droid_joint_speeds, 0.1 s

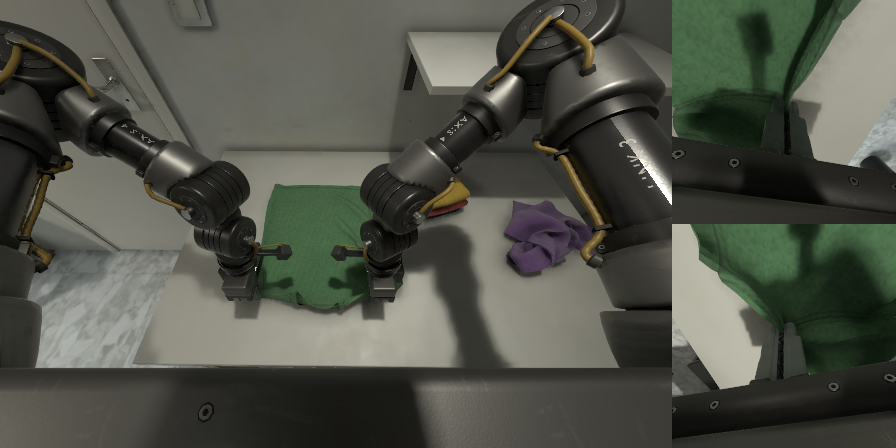R joints 106 2 -127 130 -48 -2 -61, 314 -88 27, -14 0 -99, 99 -1 -14, 3. L joints 102 21 -126 137 -57 -7 -72, 317 183 27, -14 0 -99, -99 1 14, 3. Torso joints 667. Base. Head 0 54. Camera 123 0 572, 58 0 -81, 0 -100 0

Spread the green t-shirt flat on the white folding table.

[-0.01, 0.01, 0.01, 0.00, 0.01, 0.03, -0.01, 0.93, -0.01, 0.01, 0.00, 0.02, 0.00, 0.02, 0.01, 0.93, 0.000, 0.000, 0.000, 0.00, 0.00, 0.00]
